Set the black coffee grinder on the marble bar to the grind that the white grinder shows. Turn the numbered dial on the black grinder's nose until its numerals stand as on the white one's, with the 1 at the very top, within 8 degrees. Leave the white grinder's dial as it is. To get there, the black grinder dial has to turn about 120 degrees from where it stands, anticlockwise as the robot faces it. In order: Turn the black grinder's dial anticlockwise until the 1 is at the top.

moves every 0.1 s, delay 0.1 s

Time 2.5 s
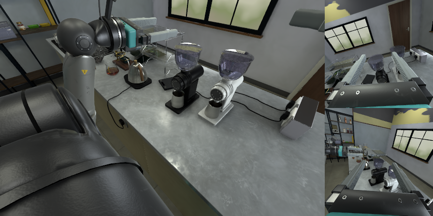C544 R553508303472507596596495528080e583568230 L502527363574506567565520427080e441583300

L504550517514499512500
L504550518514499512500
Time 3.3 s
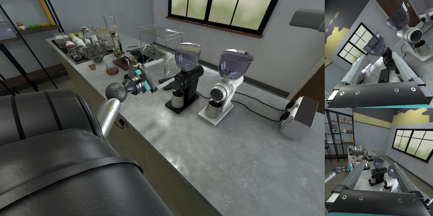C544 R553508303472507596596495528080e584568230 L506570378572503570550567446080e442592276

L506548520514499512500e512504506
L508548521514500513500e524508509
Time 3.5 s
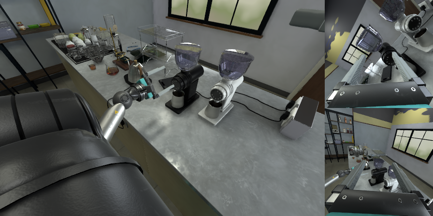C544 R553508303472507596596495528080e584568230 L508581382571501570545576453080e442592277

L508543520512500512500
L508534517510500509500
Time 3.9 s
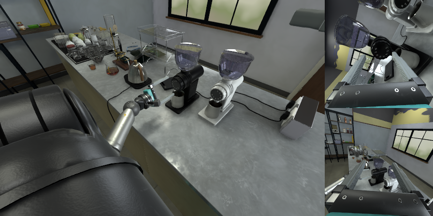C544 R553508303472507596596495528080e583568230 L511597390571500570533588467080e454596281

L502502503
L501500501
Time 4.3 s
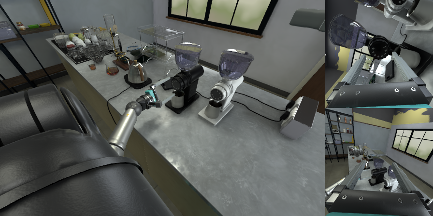C544 R553508303472507596596495528080e584568230 L512599391571500570532589468080e457596282

L500500500
L505500502
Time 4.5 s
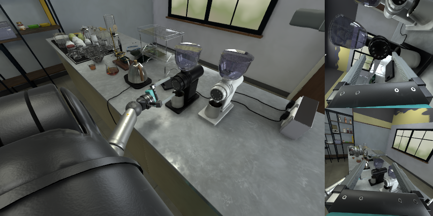C544 R553508303472507596596495528080e583568230 L512598391571500570532589468080e456596282

L510499504501499501500
L512499506
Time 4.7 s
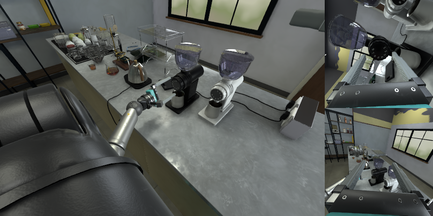C544 R553508303472507596596495528080e584568230 L513598392571500570531589468080e457596283

L511500507
L510500509
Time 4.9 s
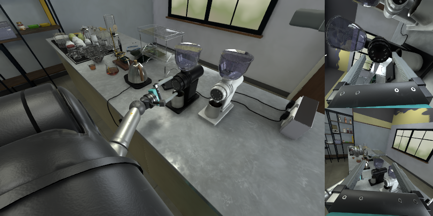C544 R553508303472507596596495528080e583568230 L516598393570500571531590469080e458596284

L510501510
L508500508
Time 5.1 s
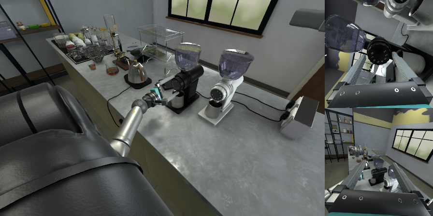C544 R553508303472507596596495528080e584568230 L518598395570500571531590470080e460596286

L505500504500500500460
L502500502500500500460
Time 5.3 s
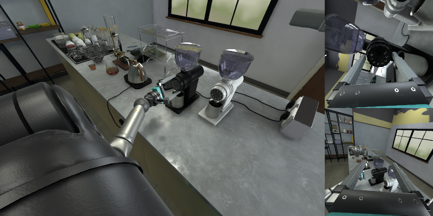C544 R553508303472507596596495528080e583568230 L520598397570500571531590470079e462595288

L501500501500500500460
L501500501500500500490
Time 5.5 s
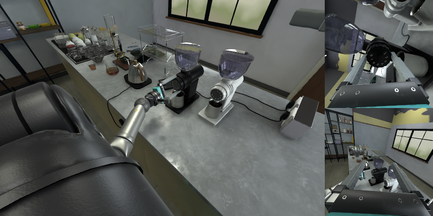C544 R553508303472507596596495528080e584568230 L520598397570500571531590469072e462595288

L501500501500500500490
L501500501500500500490
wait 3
L501500501493500493500
L501500501485500485500
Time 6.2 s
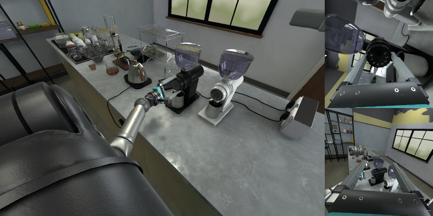C544 R553508303472507596596495528080e584568230 L520598397570500571531590469072e462595288

L501500501476500477500
L501500501470500470500
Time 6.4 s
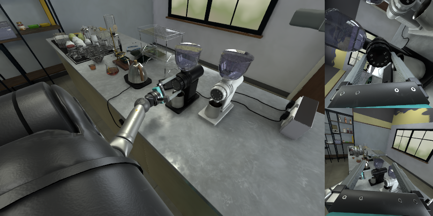C544 R553508303472507596596495528080e584568230 L520598397570500571540583461072e462595288

L501500501467500467500
L501500501466500467500
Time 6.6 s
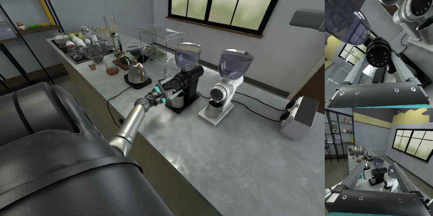C544 R553508303472507596596495528080e584568230 L520598397570500571556562445072e461595289

L501500501466500467500e494497503
L501500501466500466500
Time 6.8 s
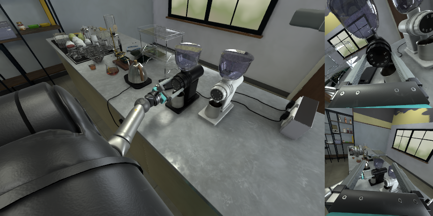C544 R553508303472507596596495528080e584568230 L520598397570500571568532434072e459594289

L501500501466501466500
L501501500467500467500
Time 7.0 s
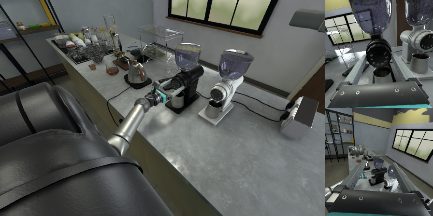C544 R553508303472507596596495528080e584568230 L520598397570500571571506430072e458594290

L501501500467500467500
L501501500467500468500
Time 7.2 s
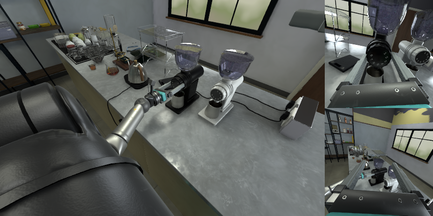C544 R553508303472507596596495528080e584568230 L520598397570500571566464434072e456593290

L502501500473501473500
L501501500480500481500
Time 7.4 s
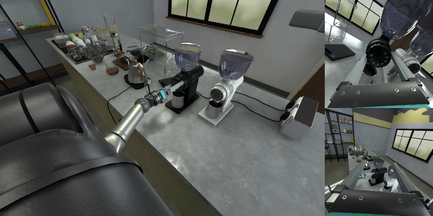C544 R553508303472507596596495528080e584568230 L520598397570500571554435447072e454592291

L502501500489500490500
hold
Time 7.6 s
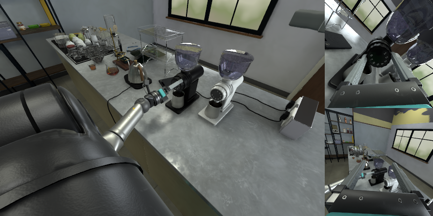C544 R553508303472507596596495528080e584568230 L520598397570500571543420457072e452592292

hold
hold
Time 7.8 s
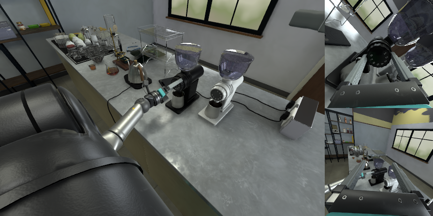C544 R553508303472507596596495528080e584568230 L520598397570500571540417460072e452591292

L501501500500500501510
hold
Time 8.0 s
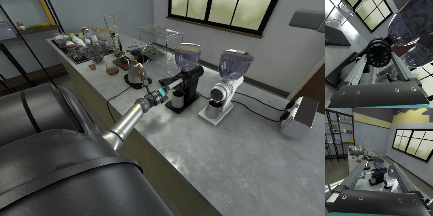C544 R553508303472507596596495528080e584568230 L520598397570500571540417460072e452591292

L500500501
hold
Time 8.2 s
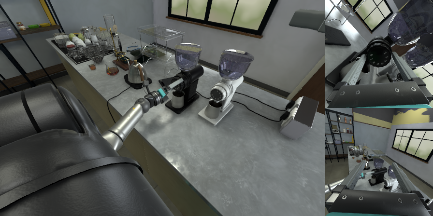C544 R553508303472507596596495528080e583568229 L520599397570500571540417460080e452591292

L496500497
L490500490
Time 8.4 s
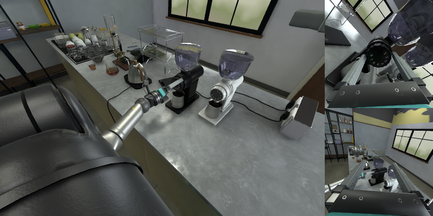C544 R553508303472507596596495528080e583568230 L520599397570500571540418460080e452591292

L482499481
L474500474
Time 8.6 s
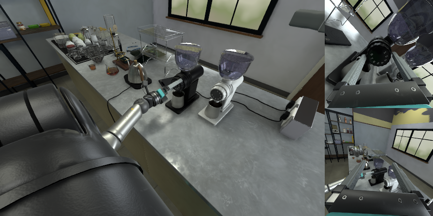C544 R553508303472507596596495528080e583568229 L519599396570500571540418460080e450591290

L473500473
L477500477
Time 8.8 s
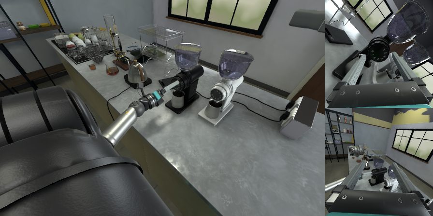C544 R553508303472507596596495528080e583568229 L513599390570501571541418460080e444591285

L485500485
L493500493
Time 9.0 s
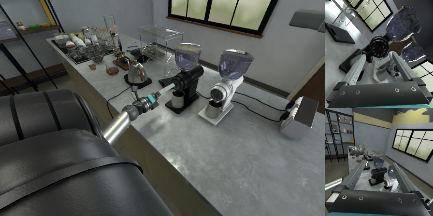C544 R553508303472507596596495528080e583568230 L508599385570501571541418460080e441591279

hold
hold
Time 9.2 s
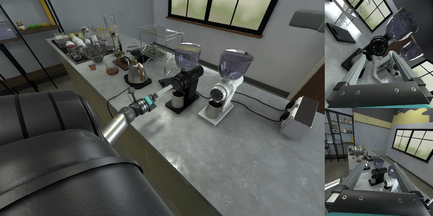C544 R553508303472507596596495528080e583568230 L506599383570500571541418460080e439591277

hold
hold
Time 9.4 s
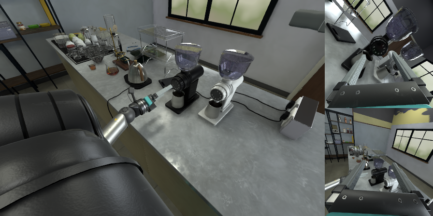C544 R553508303472507596596495528080e583568229 L506599383570500571541418460080e440591277

hold
hold
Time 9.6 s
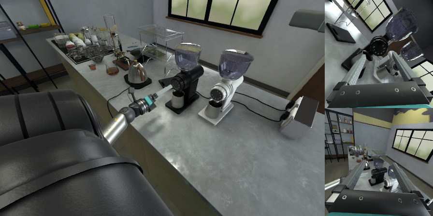C544 R553508303472507596596495528080e583568229 L506599383570500571541418460080e440591277

hold
hold
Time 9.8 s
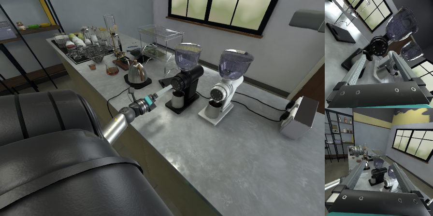C544 R553508303472507596596495528080e583568229 L506599383570500571541418460080e440591277

hold
hold
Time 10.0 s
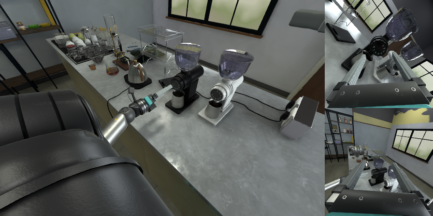C544 R553508303472507596596495528080e583568229 L506599383570500571541418460080e440591277

done
